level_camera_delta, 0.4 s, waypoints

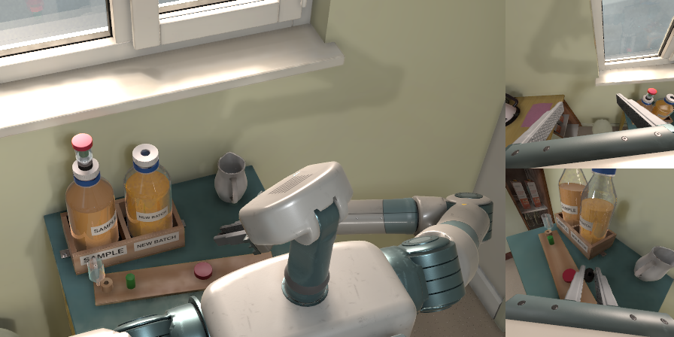R 0 1503 1234, -70 64 32, 41 0 91, 23. L -511 973 941, -43 59 69, 87 5 49, 128. Base. Camera 1598, 3 72 69, 100 -5 0

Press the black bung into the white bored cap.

R427355532500500500496 L500500500500500500500 B500500500
